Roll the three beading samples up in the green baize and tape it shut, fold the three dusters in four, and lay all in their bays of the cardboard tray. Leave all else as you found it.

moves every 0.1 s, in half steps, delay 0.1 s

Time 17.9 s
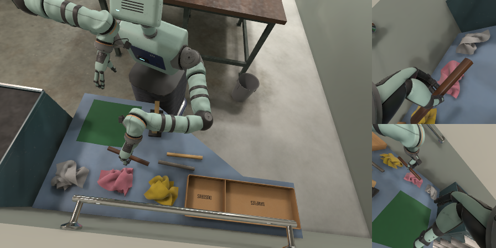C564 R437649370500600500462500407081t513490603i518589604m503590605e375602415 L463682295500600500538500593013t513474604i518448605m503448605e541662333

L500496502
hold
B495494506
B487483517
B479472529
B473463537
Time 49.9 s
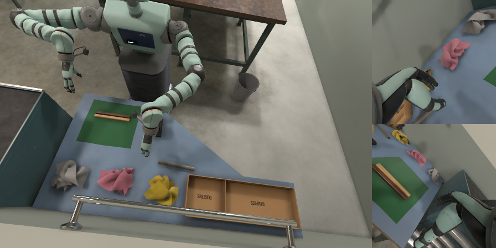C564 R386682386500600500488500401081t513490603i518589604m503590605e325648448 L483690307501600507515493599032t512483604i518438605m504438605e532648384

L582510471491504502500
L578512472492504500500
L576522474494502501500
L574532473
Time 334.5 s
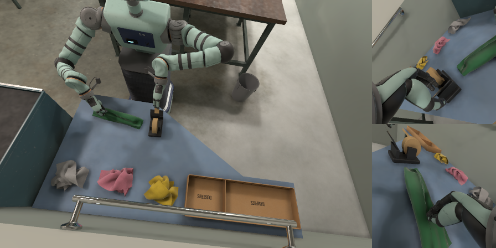C564 R416711364520596518539509408000t511538603i518542605m503542604e353696428 L487690368499600496507504600028t513481604i518441605m503440605e562630404

Lt500493499i500504500m500502500
Lt500499500i499500500m500500501
Lt500496499i500503499m500502499
Lt500500501i500501500m500502500
Lt500499500m500501500
Lt500495499i500503500m500502500
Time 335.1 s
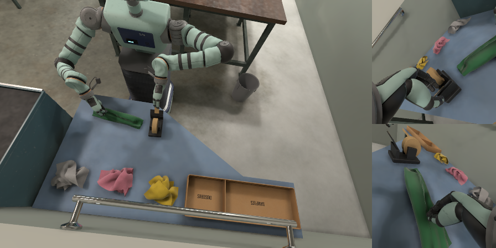C564 R416711364520596518539509408000t511538603i518542605m503542604e353696428 L487690368499600496507504600019t513476604i518444605m503443605e562630404

Lt500498500i500503500m500504500
Lt500498500i500501500m500501500
L500498500t500502501m500501500
Lt500499500i500501500m500501500
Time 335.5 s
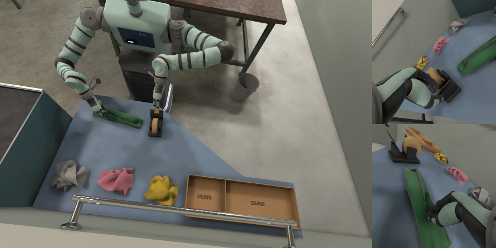C564 R416711364520596518539509408000t511538603i518542605m503542604e353696428 L487690368499600496507504600015t513473604i518447605m503446605e562630404

Lt500494498i500505499m500503499
Lt500498500i500503500m500504500
Lt500499500i499500500m500501500
Lt500502501i500499501m500501501
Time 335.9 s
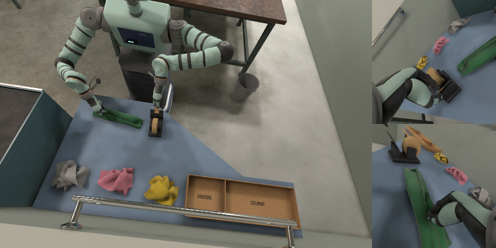C564 R416711364520596518539509408000t511538603i518542605m503542604e353696428 L487690368499600496507504600009t513471604i518450605m503449605e562630404

Lt500499500i500501500m500501500
Lt500494498i500505499m500502499
Lt500499500i500501500m500501500
Lt500497499i500502499m500502499
Lt500502502i500499501m500500501
Lt500499500i500501500m500501500
Lt500494498i500505499m500502499
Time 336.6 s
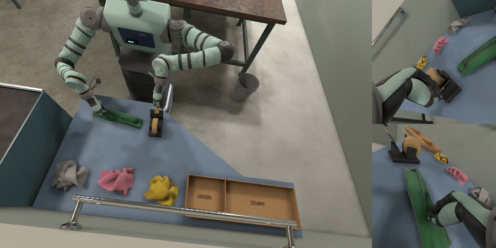C564 R416711364520596518539509408000t511538603i518542605m503542604e353696428 L487690368499600496507504600006t513469604i517451605m503450605e562630404

Lt500497500i500503500m500504500
Li500503501m500504501
Li500502501m500503501
Lt500498501i500505500m500505500
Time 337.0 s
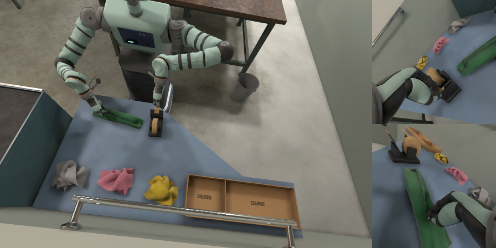C564 R416711364520596518539509408000t511538603i518542605m503542604e353696428 L487690368499600496507504600000t513466604i517454606m503454605e562630404

Lt500497501i500506499m500506500
Lt500495500i500506498
Lt500493499i500506498m500505499
Lt500493498m500503499
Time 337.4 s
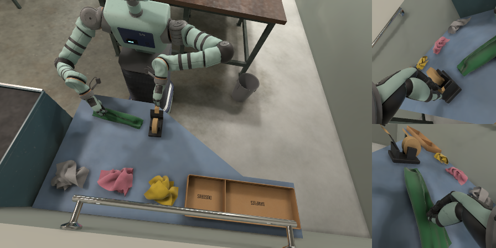C564 R416711364520596518539509408000t511538603i518542605m503542604e353696428 L487690368499600496507504600000t513467606i518457606m503459606e562630404

Lt501488496i499508497m501504498
Lt501483493i498512495m501506496
Lt501482493
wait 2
L500496502
